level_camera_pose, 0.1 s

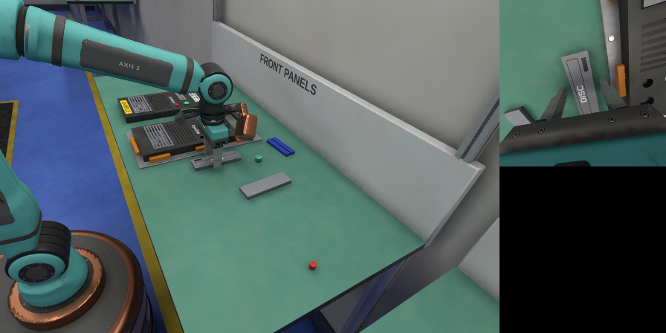R -69 502 692, 0 100 0, -46 0 89, 62. Camera 525, 5 61 79, 100 -8 0
R483625423500600500454500589062

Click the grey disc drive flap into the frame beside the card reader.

R483625423500600500454500589022
